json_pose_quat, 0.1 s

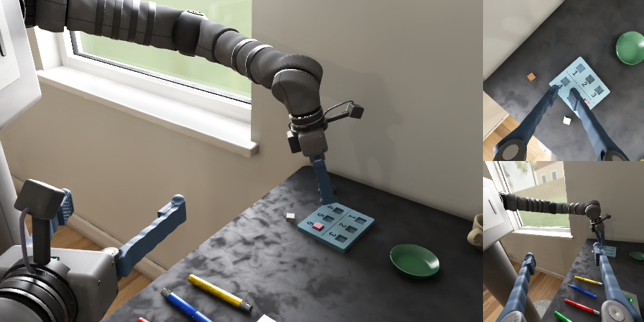R 387 -249 259, 9 99 -13, 100 -9 3, 124. L 683 111 55, 30 1 -95, 2 -100 0, 24. Camera 554 -656 553, -5 87 -49, 100 6 0
{"right": {"position": [0.387, -0.249, 0.259], "rotation": [0.437, -0.546, -0.514, -0.496], "gripper": 0.124}, "left": {"position": [0.683, 0.111, 0.055], "rotation": [0.001, -0.988, -0.010, -0.152], "gripper": 0.024}}

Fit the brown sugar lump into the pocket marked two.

{"left": {"position": [0.687, 0.128, 0.056], "rotation": [0.022, -0.981, -0.117, -0.151]}}
